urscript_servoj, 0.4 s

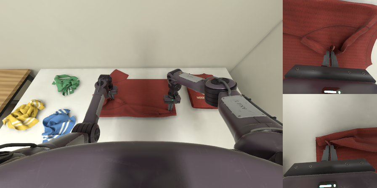R joints 64 16 -107 39 -76 12 114, 458 -219 830, -38 0 -92, -1 100 0, 3. L joints 24 1 1 58 -3 -85 2, 556 235 839, -5 0 -100, -1 100 0, 4. Torso joints 886. Base. Head 0 58. Camera 127 0 1582, 53 0 -85, 0 -100 0
servoj([1.1239, 0.2781, -1.8681, 0.6722, -1.3288, 0.2068, 1.9921]) # right
rq_move(247) # right
servoj([0.4116, 0.0167, 0.0193, 1.0197, -0.0593, -1.4800, 0.0428]) # left
rq_move(246) # left
set_torso([0.886])
set_base([0.000, 0.000, 0.0000])
set_head([0.0004, 1.0125])

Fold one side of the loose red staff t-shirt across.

servoj([1.0984, 0.0660, -2.1011, 0.3253, -1.3428, 0.4790, 1.8954]) # right
rq_move(255) # right
servoj([0.5079, 0.0189, 0.0125, 0.8454, -0.0537, -1.4294, 0.0408]) # left
rq_move(255) # left
set_torso([0.887])
set_head([-0.0014, 1.0121])
